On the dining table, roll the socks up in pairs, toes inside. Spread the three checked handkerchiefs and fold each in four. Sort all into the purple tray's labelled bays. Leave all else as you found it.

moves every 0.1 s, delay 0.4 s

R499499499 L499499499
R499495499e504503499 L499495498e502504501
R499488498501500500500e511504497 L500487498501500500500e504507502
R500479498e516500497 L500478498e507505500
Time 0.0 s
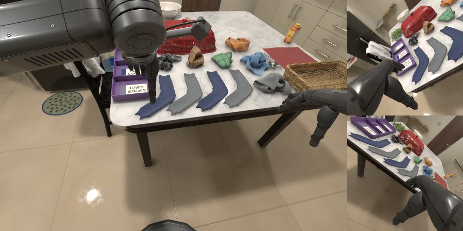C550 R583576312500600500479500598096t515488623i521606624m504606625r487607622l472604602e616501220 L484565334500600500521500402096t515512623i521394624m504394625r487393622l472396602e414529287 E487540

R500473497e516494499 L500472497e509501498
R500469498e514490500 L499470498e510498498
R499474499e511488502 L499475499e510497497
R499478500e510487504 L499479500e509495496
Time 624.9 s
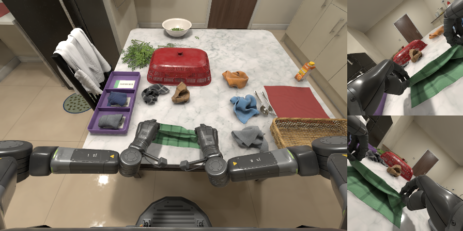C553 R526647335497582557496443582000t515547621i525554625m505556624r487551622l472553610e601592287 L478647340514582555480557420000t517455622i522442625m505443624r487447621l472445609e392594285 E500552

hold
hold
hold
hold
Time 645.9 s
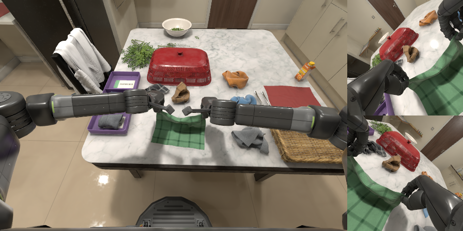C553 R531631350501599510504490599000t516542623i522556626m505557625r487551622l473552610e604572296 L482631358502600510469510405000t514455621i519443625m504446623r487448622l473447609e399569304 E500552

R502511512502500500500 L503512513502500499500
R502512513 L502512515
R503513513502500500500 L502512515502500500500
R503513513502500500500 L502512514502500499500
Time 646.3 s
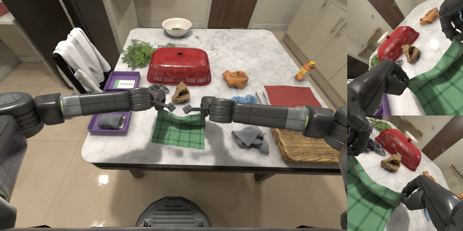C553 R532636356501599510504490599000t516542623i522556626m505557625r487551622l473552610e603574296 L484636364503599510469510406000t514455621i519443625m504446623r487448622l473447609e403572305 E500552

R502512513502500500500 L502512513502500499500e510505503
R502511512502500500500 L502511512502500499500
R502510512503500500500 L502510511503500499500
R502509511504500500500e495503502 L502509510503500499500
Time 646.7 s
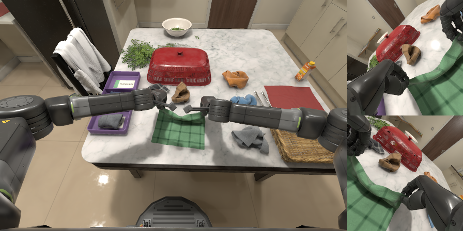C553 R533642362501599513504487599000t516542623i522556626m505557625r487551622l473552610e601577296 L485642371504599512469512406000t514455621i519443625m504446623r487448622l473447609e407575306 E500552

R502507510504500500500 L501508510504500499500
R502507510504500500500 L501507509504500499500
R502507510503500500500 L501507508503500499500
R501504507502500500500 L501504506
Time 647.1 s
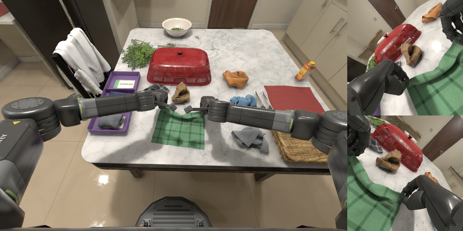C553 R534646366501599515504485599000t516542623i522556626m505557625r487551622l473552610e599579297 L486646375505599515469515406000t514455622i519443625m504446623r487448622l473447609e410577307 E500552

hold
R499499499501500500500 L500499499501500500500
hold
hold
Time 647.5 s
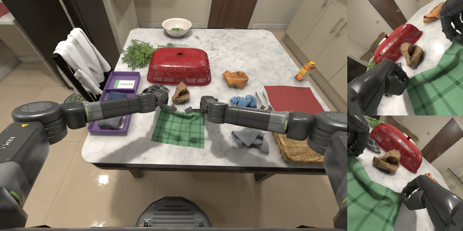C553 R535650371501598520503480598000t516542623i522556626m505557625r487551622l473552610e597580297 L486650380506598519469520407000t514455622i519443625m504446623r487448622l473447609e413581306 E500552

hold
R503500500499500500500 L499501500499499500500
R505502501498501500500 L499503501
R505502502498501500500 L499503501498500500500
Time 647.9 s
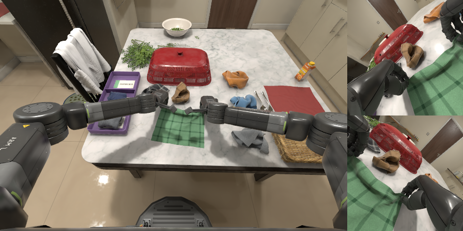C553 R535650371501598521503479598000t516542623i522556626m505557625r487551622l473552610e597581297 L486650380506598520469521407000t514455622i519443625m504446623r487448622l473447609e413581306 E500552

R503502501498500500500 L499503501498500500500
R502501500498500500500t502521491i499486495m500493497r500501500l500502500 L498501501498500500500t504484493i501513496m501503499r500499500l500499500
R501500499498500500500t500505498i499495498m500498499r500505500l500505500 L499500499498500500500t502498500i502504499m500498501r500495500l500495500
R500499499498500500500t499494501i499501500m499502500r500508500l500507500 L499498499498500501500t501508503i502499501m500495502r500493500
R499499499498500500500t499493501m500501500r500506500 L499498500498500501500t500510502i500497500m500495501r500494500l500494500
